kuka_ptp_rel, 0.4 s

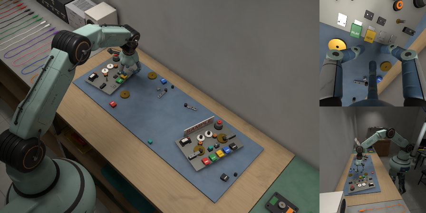R joints 77 54 68 17 51 3, 179 -643 941, 16 -8 -98, 1 -100 9, 38, tips 0 -27 147, 23 13 146, -23 13 146. Torso joints 310. Base. Camera -726 116 2085, 43 -47 -77, -72 -69 2

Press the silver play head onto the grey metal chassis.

PTP_REL {A1 2.87, A2 3.00, A3 -6.04, A4 -3.47, A5 5.28, A6 -42.87}
GRIP(37.3)
